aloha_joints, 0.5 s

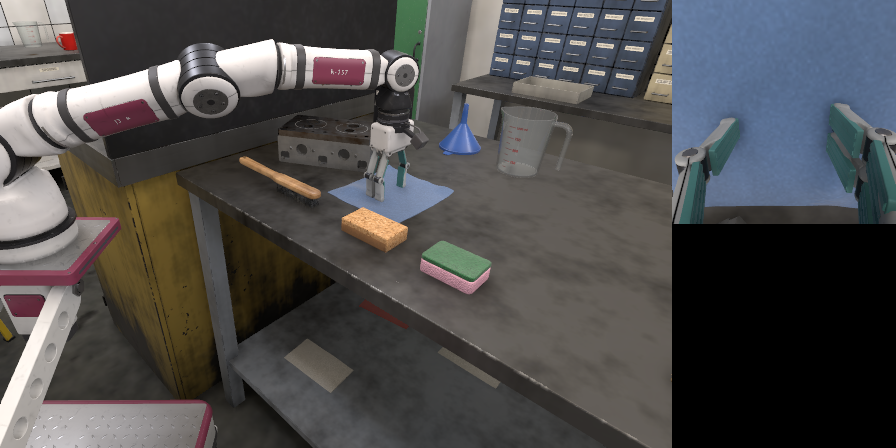R joints 87 70 33 29 -30 84 -114, 455 -721 877, 2 -2 -100, -66 75 -3, 75. Torso joints 316. Camera -402 -585 1281, 86 -2 -50, -2 -100 1
[1.525, 1.215, 0.570, 0.513, -0.518, 1.463, -1.983, 0.62, 0.316]

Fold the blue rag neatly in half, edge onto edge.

[1.534, 1.197, 0.565, 0.569, -0.520, 1.447, -1.967, 0.62, 0.316]
